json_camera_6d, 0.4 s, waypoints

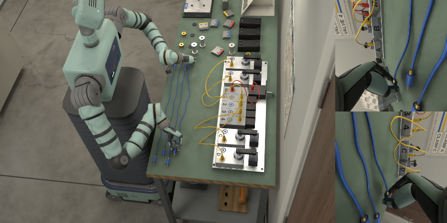R 36 176 1841, -2 98 17, 98 5 -20, 3, tips 13 28 104, 13 49 106, 5 37 58. L 128 -283 2158, 22 -16 96, -98 -7 21, 2, tips 12 -30 104, 13 -52 105, 5 -37 60. Base. Camera 1615, -13 -58 -80
{"right": {"position": [0.036, 0.176, 1.841], "rotation": [0.206, -0.167, 0.964, 0.978, 0.053, -0.199], "gripper": 0.003, "thumb": [0.013, 0.028, 0.104], "index": [0.013, 0.049, 0.106], "middle": [0.005, 0.037, 0.058]}, "left": {"position": [0.128, -0.283, 2.158], "rotation": [-0.033, 0.985, 0.171, -0.975, -0.070, 0.210], "gripper": 0.002, "thumb": [0.012, -0.030, 0.104], "index": [0.013, -0.052, 0.105], "middle": [0.005, -0.037, 0.060]}, "base": [0.000, 0.000, 0.000]}

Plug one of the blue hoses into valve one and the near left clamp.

{"right": {"position": [0.033, 0.160, 1.825], "rotation": [0.206, -0.165, 0.965, 0.978, 0.054, -0.200], "gripper": 0.000, "thumb": [0.014, 0.036, 0.102], "index": [0.015, 0.041, 0.103], "middle": [0.005, 0.037, 0.055]}, "left": {"position": [0.124, -0.293, 2.138], "rotation": [-0.032, 0.984, 0.173, -0.975, -0.068, 0.209], "gripper": 0.000, "thumb": [0.013, -0.035, 0.103], "index": [0.014, -0.048, 0.104], "middle": [0.005, -0.037, 0.056]}, "base": [0.000, 0.000, 0.000]}
